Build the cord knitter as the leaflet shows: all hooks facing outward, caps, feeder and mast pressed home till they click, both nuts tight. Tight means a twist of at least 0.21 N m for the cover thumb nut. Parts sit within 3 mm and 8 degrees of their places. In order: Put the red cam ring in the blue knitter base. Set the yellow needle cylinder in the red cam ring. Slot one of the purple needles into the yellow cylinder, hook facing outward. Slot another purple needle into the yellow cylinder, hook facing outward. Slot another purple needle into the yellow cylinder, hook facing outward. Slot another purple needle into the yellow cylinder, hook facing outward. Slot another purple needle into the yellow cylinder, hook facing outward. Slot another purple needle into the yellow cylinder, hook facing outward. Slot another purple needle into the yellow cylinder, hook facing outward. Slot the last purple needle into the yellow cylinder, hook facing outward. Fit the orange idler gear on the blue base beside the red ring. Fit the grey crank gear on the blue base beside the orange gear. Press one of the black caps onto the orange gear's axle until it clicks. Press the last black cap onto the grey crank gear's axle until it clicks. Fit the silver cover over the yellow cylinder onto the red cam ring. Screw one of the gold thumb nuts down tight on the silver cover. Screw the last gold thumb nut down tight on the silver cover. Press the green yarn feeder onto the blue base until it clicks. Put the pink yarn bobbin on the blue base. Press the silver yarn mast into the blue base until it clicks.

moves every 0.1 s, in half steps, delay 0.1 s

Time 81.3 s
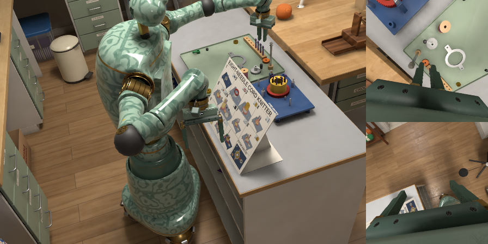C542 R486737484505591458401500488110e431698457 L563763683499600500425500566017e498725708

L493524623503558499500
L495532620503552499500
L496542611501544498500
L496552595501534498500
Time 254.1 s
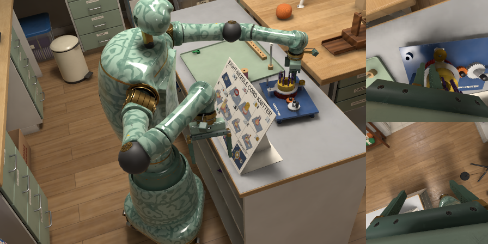C542 R491737466505591458401500488110e437698440 L592787621499600501479501402012e524727646

L497500501500502500500
L497500501500518500500
L498500499500534500500
L498500499500526500500
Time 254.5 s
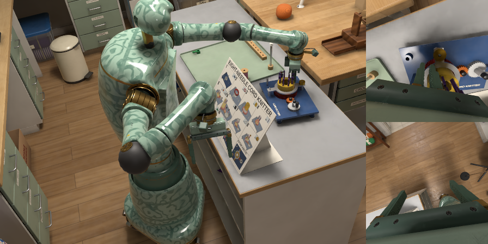C542 R491737466505591458401500488110e437698440 L592787621500600501469501405013e524727646

hold
hold
hold
L497500501500520500500
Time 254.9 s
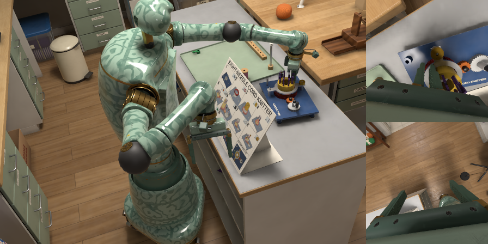C542 R491737466505591458401500488110e437698440 L592787621500600501462501407012e524727646

L497500501500536500500
L497500501501526503500
hold
L497500501500502500500
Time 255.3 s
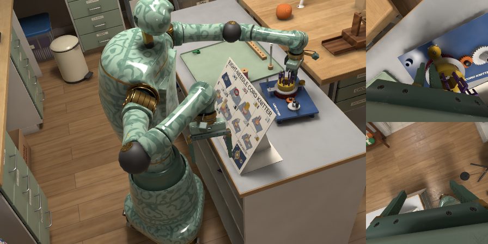C542 R491737466505591458401500488110e437698440 L592787621499600501447500415012e524728645

hold
hold
L497500501500518500500
L497500501500534500500
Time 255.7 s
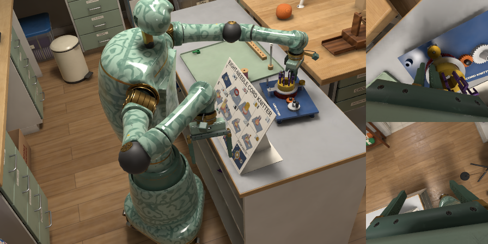C542 R491737466505591458401500488110e437698440 L592787621499600501444500417012e524728646

L497500501500526500500
hold
hold
L497500501500520500500
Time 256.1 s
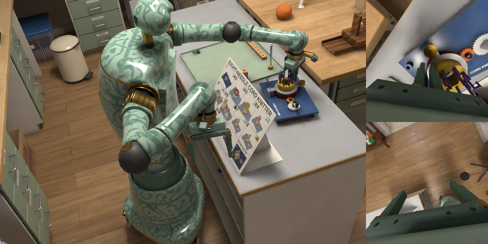C542 R491737466505591458401500488110e437698440 L592787621499600501433500426013e524728646

L497500501500536500500
L499500502500526500500
hold
hold
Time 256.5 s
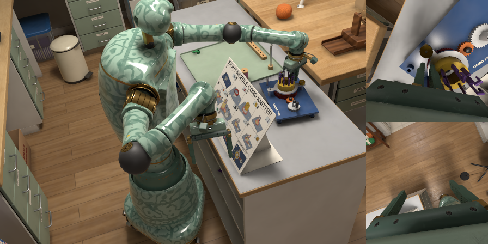C542 R491737466505591458401500488110e436698440 L592787620499600501421500439012e524728645

hold
L497500505500512500500
L497500505500522500500
L497500505498516499500
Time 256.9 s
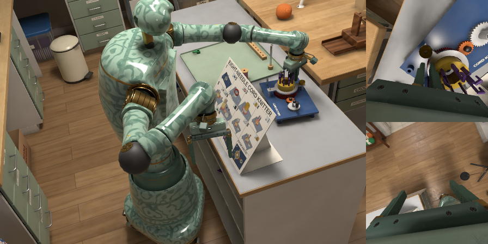C542 R491737466505591458401500488110e436698440 L592787620499600502417500444012e524728644

L496500507498506499500
L496500507
hold
L496500507500504500500
L496500507500512500500
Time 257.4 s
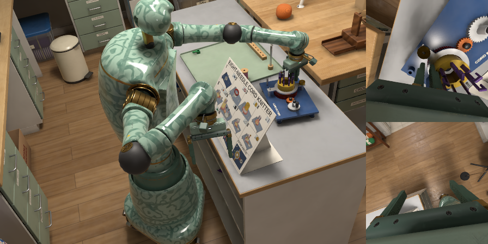C542 R491737466505591458401500488110e436698440 L592787620499600502415500447012e524728644

L496500507498520499500
L495500509498516499500
hold
hold
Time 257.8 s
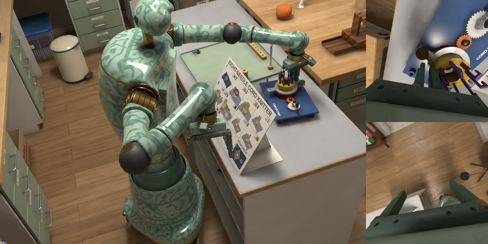C542 R491737466505591458401500488110e437698440 L592787620499600502410500456012e524729646

hold
hold
L498500499500520500500
L498500499500536500500
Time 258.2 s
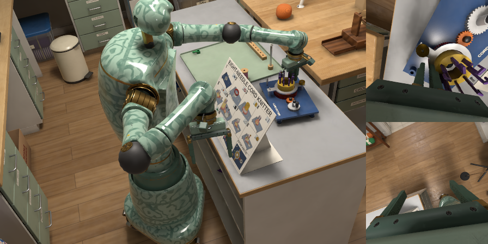C542 R491737466505591458401500488110e437698440 L591787621500600501409500458012e524729646

L498500499500526500500
hold
hold
hold
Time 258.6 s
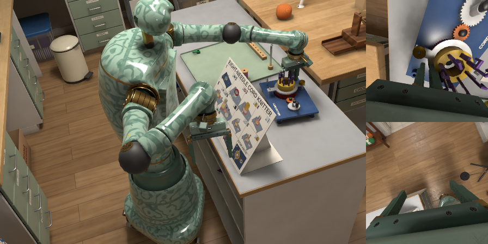C542 R491737466505591458401500488110e437698440 L592787621500600501404500473012e524729646

hold
hold
L497500501500520500500
L497500501500536500500
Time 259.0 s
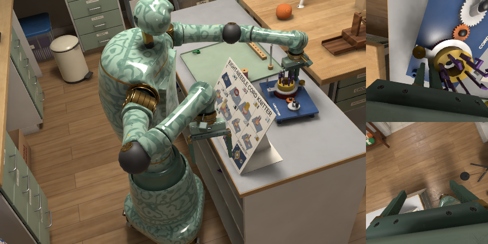C542 R491737466505591458401500488110e437698440 L592787621500600501403500475012e524729646

L497500501500526500500
hold
hold
L496500500502520501500
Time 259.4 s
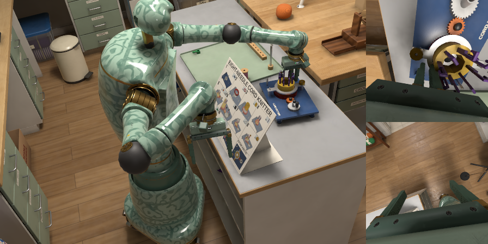C542 R491737466505591458401500488110e437698440 L592787621500600501401500490012e524730646

L496500500502536501500
L497500501499526502500
hold
hold
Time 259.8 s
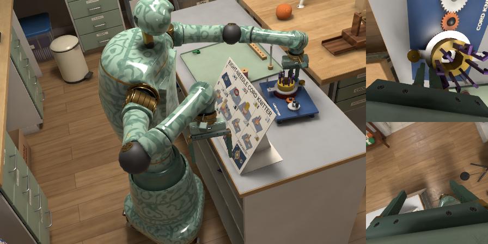C542 R491737466505591458401500488110e437698440 L592787621499600501400499508012e524730645

hold
L497500501501520498500
L497500501501536498500e500496507
L497500501500526500500
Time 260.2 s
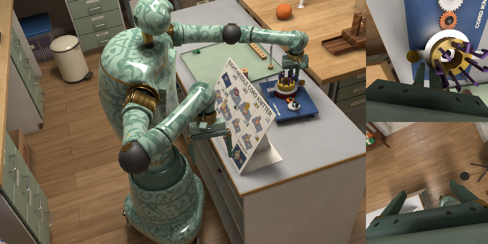C542 R491737466505591458401500488110e436698440 L592787620500600501402499518011e524729646

hold
hold
L498500503498520499500
L498500503498536499500
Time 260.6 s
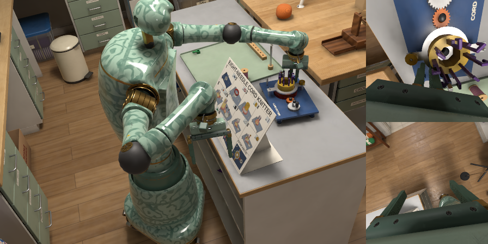C542 R491737466505591458401500488110e436698440 L592787620499600501404499527011e524729645

L497500505501526498500
L497500505501510498500
hold
hold
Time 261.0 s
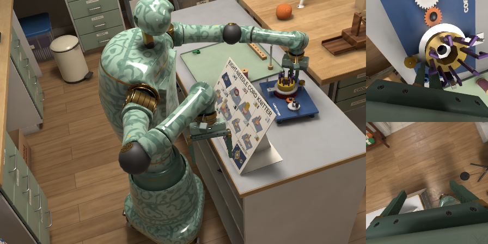C542 R491737466505591458401500488110e436698440 L592787620499600502409498541011e524729645

L497500505498512499500
L496500507498522499500
L498500508499516497500
hold
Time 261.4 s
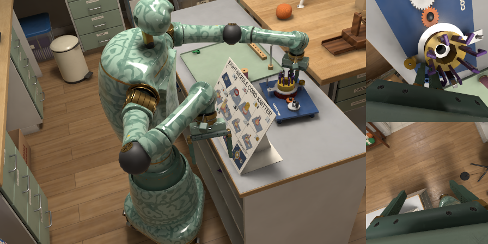C542 R491737466505591458401500488110e436698440 L592787620499600502413498549010e524729645

hold
L497500510498512499500
L497500510498522499500
L497500510500516500500
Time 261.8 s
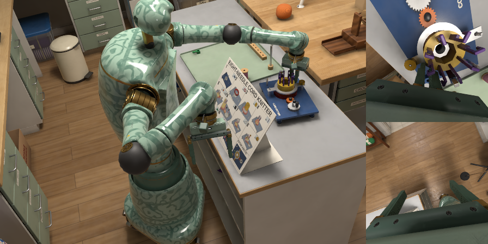C542 R491737466505591458401500488110e436698440 L592787620499600501417498555010e524729645

hold
L500500500499502497500
hold
hold
